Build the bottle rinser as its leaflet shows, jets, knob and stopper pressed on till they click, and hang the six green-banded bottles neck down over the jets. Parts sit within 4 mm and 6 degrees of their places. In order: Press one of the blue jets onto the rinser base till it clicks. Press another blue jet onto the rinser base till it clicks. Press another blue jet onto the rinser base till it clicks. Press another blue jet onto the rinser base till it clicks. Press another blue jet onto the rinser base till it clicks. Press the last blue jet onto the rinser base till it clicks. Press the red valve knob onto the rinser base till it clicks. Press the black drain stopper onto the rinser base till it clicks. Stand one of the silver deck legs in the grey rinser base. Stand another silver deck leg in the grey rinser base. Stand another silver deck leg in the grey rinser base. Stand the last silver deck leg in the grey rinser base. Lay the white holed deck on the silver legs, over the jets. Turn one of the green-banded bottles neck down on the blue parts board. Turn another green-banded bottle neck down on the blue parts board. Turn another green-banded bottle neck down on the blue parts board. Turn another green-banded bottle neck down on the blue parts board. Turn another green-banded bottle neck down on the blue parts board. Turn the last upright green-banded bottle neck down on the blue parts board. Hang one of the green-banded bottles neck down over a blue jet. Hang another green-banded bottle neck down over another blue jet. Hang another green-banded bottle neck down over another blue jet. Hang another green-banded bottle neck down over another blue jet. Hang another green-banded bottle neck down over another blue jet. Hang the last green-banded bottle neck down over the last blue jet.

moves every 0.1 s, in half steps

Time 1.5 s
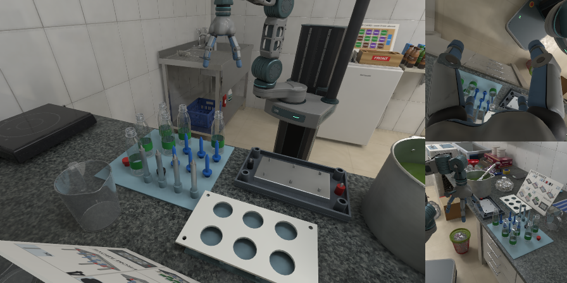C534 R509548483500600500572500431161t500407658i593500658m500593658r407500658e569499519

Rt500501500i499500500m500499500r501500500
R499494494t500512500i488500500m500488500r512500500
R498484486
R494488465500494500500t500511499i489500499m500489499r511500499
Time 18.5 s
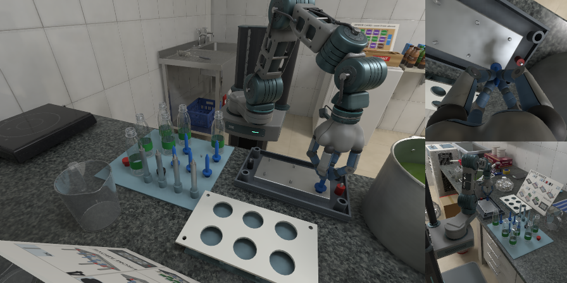C534 R578595360502600496570496429006t500488657i513500657m500513657r488500657e554502425

R500522500
R498526502t500523485i467500475m500466475r533500475
R500500500
R500500500502500500500
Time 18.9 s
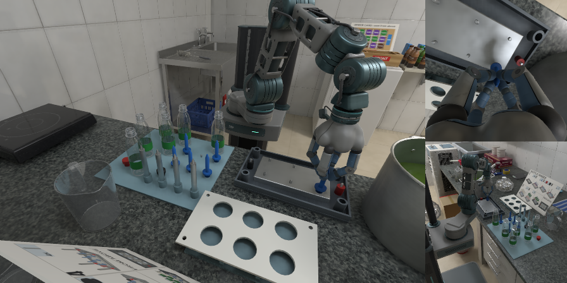C534 R578595360502600496570496429006t500488657i513500657m500513657r488500657e554502425

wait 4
R500500500
hold
hold
hold
Rt500517490i475500484m500475484r525500484
Rt500505497i492500496m500492496r508500496
Rt500499500i501500500m500501500r499500500
Rt500497500i503500500m500503500r497500500
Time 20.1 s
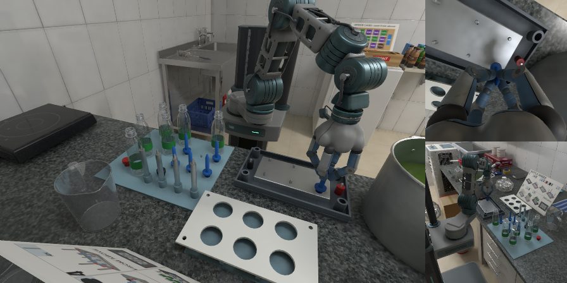C534 R578595360502600496570496429009t500487657i514500657m500514658r487500657e554502425

Rt500495500i505500500m500505500r495500500
Rt500493500i507500500m500506500r493500500
Ri505500500m500505500r494500500
Rt500497500i502500500m500502500r497500500
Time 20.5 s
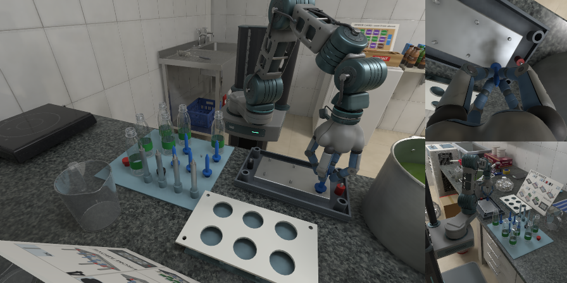C534 R578595360502600496570496429021t500480657i520500657m500520658r480500657e554502425

R500496500
R500484502
R498470502t500497500i503500500m500503500r497500500
R489450505
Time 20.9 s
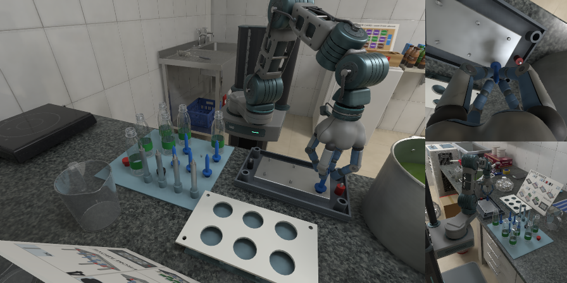C534 R578592360502600496570496429023t500479657i521500657m500521658r479500657e553502427

R471442508
R433458516502504502500
R398482525504510501500
R379496531504514501500
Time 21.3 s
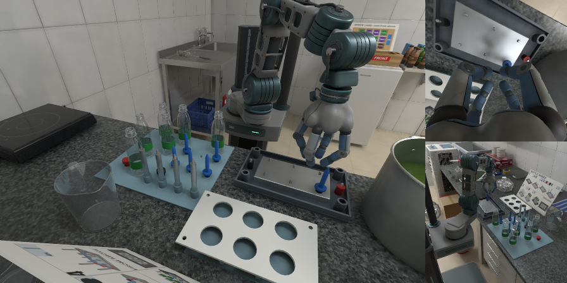C534 R565584363501600497568497427028t500477657i523500657m500523658r477500657e546500433

R373498534506516501500
R371500534506518501500
R371500532504520501500
R371500532502520502500
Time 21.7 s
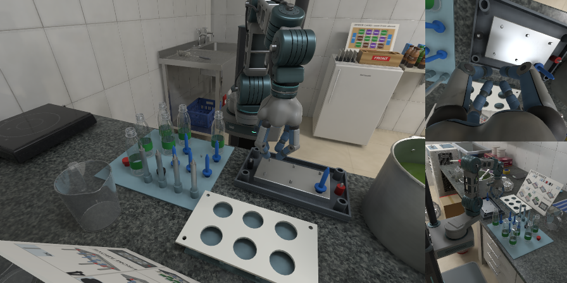C534 R538583370501600499558499419028t500476657i523500657m500523658r477500657e536499441

R373500534500518502500
R375500534500516502500
R379500531500516502500
R389500528502514502500
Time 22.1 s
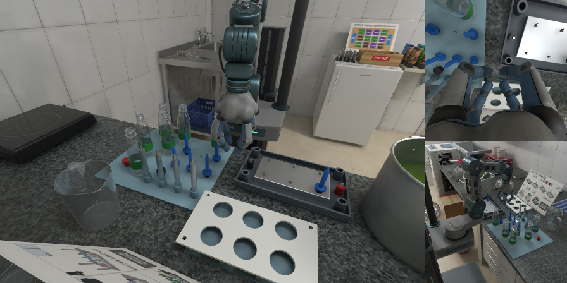C534 R512583378501600499547499412028t500476657i523500657m500523658r477500657e528499446

R404506524502510500500
R434522518
R461536511500502502500
R482534504
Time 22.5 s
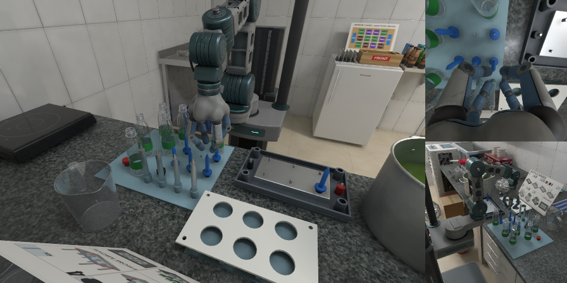C534 R497587382501600500543500410028t500476657i523500657m500523658r477500657e523499445

R494526501
R500514500
R502506500
hold
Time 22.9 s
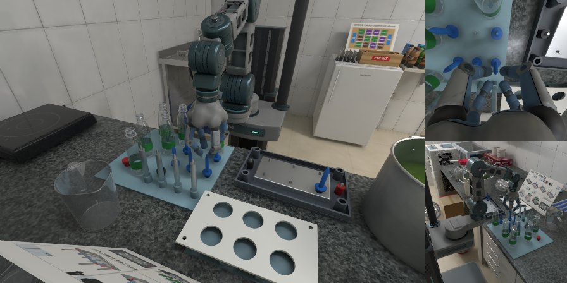C534 R496591382500600500543500410028t500476657i523500657m500523658r477500657e522499443

hold
R500502500
R500512500
R500522502
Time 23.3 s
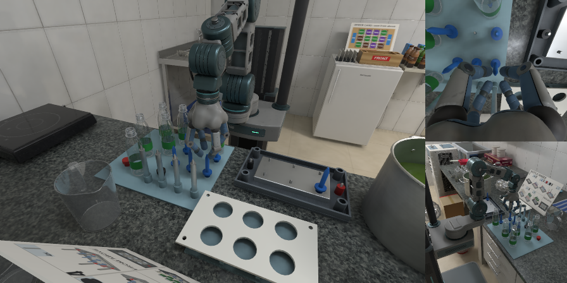C534 R496593382500600500543500410028t500476657i523500657m500523658r477500657e522499443

R500532502
R500538500
R500534500
R500524500t500504500i495500500m500495500r505500500
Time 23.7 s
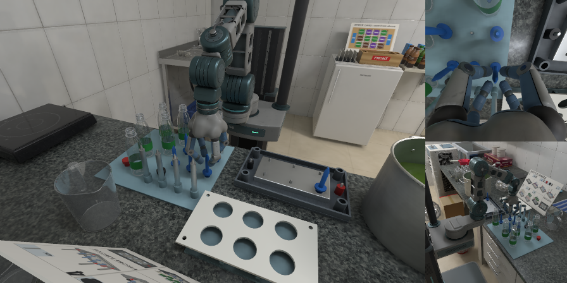C534 R496600382500600500543500410028t500477657i523500657m500523658r477500657e521499440

hold
R500504500t500504500m500495500r505500500
Rt500504500i495500500m500495500r505500500
Rt500504500i495500500m500495500r505500500
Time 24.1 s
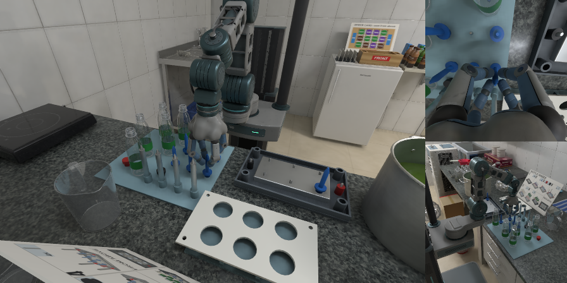C534 R496601382500600500543500410017t500482657i517500657m500517658r483500658e520500439

Rt500504500i495500500m500495500r505500500
Rt500504500i495500500m500494500r505500500
Rt500504500i495500500m500494500r505500500
Rt500503499i494500497m500494497r507500497
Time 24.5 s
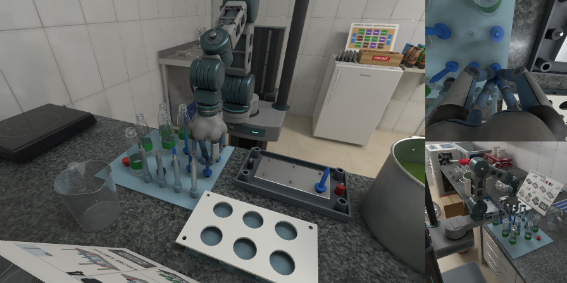C534 R496601382500600500543500410010t500485658i514500658m500513659r486500659e520499439

Rt500512493i480500488m500480488r520500488
R500500500t500520486i469500477m500469476r532500476
Rt500522485i466500474m500466473r535500473
R500496500m500467474r534500474
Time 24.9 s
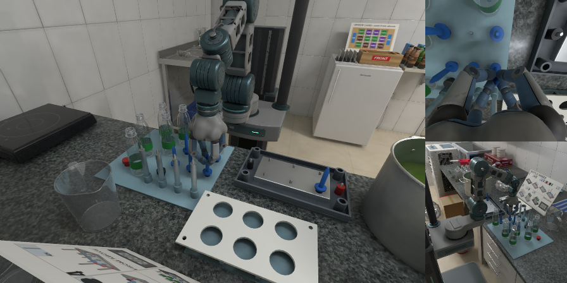C534 R496601382500600500543500410006t500487656i512500657m500511657r488500657e520500439

R500484500t500521487m500467475
R502470500
R520456496500498500500e522498517
R545448490500496500500
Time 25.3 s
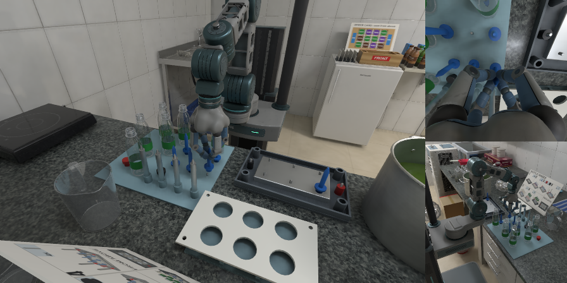C534 R499594381500600500544500410006t500487656i512500657m500511657r488500657e523499442

R582448482500492500500
R610454478500486500500
R626462474500482500500
R632470472502480500500
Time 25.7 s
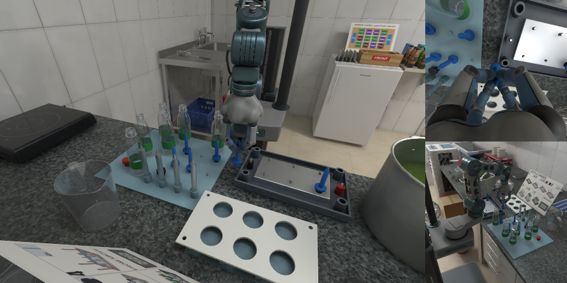C534 R522584376499600499553500415006t500487656i512500657m500511657r488500657e531499446

R634480471502480498500
R634492471500480498500
R626500474500482498500
R610508478500486498500
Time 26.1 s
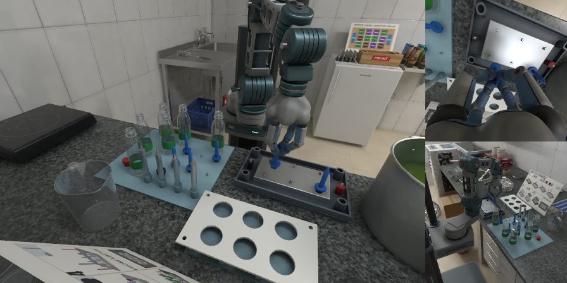C534 R549583371500600500564500423006t500487656i512500657m500511657r488500657e539499441

R584520482500490498500
R557530487
R529532492
R510526499
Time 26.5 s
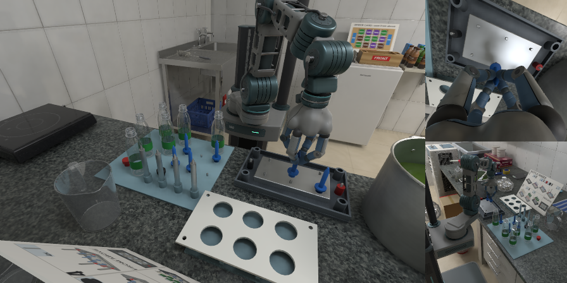C534 R560589368500600500566500425006t500487656i512500657m500511657r488500657e544500435

R500516502
R498508500
hold
hold
hold
